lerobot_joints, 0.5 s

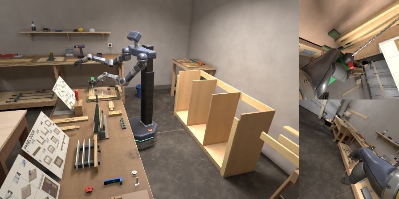R joints 61 67 -55 64 19 -58 42, 628 -603 234, 31 -22 -93, 64 -68 37, 76, tips 15 1 125, 21 92 125, 4 92 126, -13 93 122, -27 91 108. L joints -41 46 -31 49 -27 -46 -102, 579 -261 119, 96 -24 12, -4 31 95, 0, tips 16 -36 119, 20 -51 123, 5 -43 120, -12 -48 119, -29 -62 109. Torso joints 569. Base. Camera 1050 1987 924, -47 -77 -42, -86 51 3
{"right_j1.pos": 60.9, "right_j2.pos": 67.0, "right_j3.pos": -54.9, "right_j4.pos": 64.2, "right_j5.pos": 19.4, "right_j6.pos": -58.0, "right_j7.pos": 41.7, "right_grip.pos": 79, "right_thumb_x.pos": 15.0, "right_thumb_y.pos": 0.8, "right_thumb_z.pos": 124.7, "right_index_x.pos": 21.0, "right_index_y.pos": 92.1, "right_index_z.pos": 125.5, "right_middle_x.pos": 3.9, "right_middle_y.pos": 92.0, "right_middle_z.pos": 125.6, "right_ring_x.pos": -12.7, "right_ring_y.pos": 92.6, "right_ring_z.pos": 121.6, "right_little_x.pos": -26.9, "right_little_y.pos": 91.1, "right_little_z.pos": 108.5, "left_j1.pos": -40.7, "left_j2.pos": 46.1, "left_j3.pos": -31.5, "left_j4.pos": 48.5, "left_j5.pos": -27.0, "left_j6.pos": -46.4, "left_j7.pos": -101.9, "left_grip.pos": 0, "left_thumb_x.pos": 16.1, "left_thumb_y.pos": -35.8, "left_thumb_z.pos": 119.3, "left_index_x.pos": 19.6, "left_index_y.pos": -50.5, "left_index_z.pos": 122.6, "left_middle_x.pos": 5.0, "left_middle_y.pos": -42.8, "left_middle_z.pos": 119.7, "left_ring_x.pos": -11.7, "left_ring_y.pos": -47.6, "left_ring_z.pos": 119.3, "left_little_x.pos": -29.4, "left_little_y.pos": -61.8, "left_little_z.pos": 109.0, "t1.pos": 569.3, "forward.pos": 0.0, "left.pos": 0.0, "turn_left.pos": 0.0}

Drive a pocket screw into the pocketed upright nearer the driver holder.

{"right_j1.pos": 60.9, "right_j2.pos": 67.0, "right_j3.pos": -54.9, "right_j4.pos": 64.3, "right_j5.pos": 19.4, "right_j6.pos": -58.1, "right_j7.pos": 41.7, "right_grip.pos": 80, "right_thumb_x.pos": 15.1, "right_thumb_y.pos": 0.9, "right_thumb_z.pos": 124.7, "right_index_x.pos": 20.9, "right_index_y.pos": 92.0, "right_index_z.pos": 125.4, "right_middle_x.pos": 4.0, "right_middle_y.pos": 92.1, "right_middle_z.pos": 125.6, "right_ring_x.pos": -12.7, "right_ring_y.pos": 92.4, "right_ring_z.pos": 121.5, "right_little_x.pos": -27.8, "right_little_y.pos": 93.7, "right_little_z.pos": 107.7, "left_j1.pos": -40.0, "left_j2.pos": 45.0, "left_j3.pos": -31.9, "left_j4.pos": 48.1, "left_j5.pos": -27.7, "left_j6.pos": -45.0, "left_j7.pos": -101.9, "left_grip.pos": 0, "left_thumb_x.pos": 16.8, "left_thumb_y.pos": -61.7, "left_thumb_z.pos": 108.4, "left_index_x.pos": 19.7, "left_index_y.pos": -34.2, "left_index_z.pos": 115.3, "left_middle_x.pos": 5.1, "left_middle_y.pos": -43.1, "left_middle_z.pos": 119.4, "left_ring_x.pos": -11.7, "left_ring_y.pos": -47.8, "left_ring_z.pos": 119.4, "left_little_x.pos": -28.1, "left_little_y.pos": -60.4, "left_little_z.pos": 109.0, "t1.pos": 569.4, "forward.pos": -0.2, "left.pos": 0.1, "turn_left.pos": 0.0}
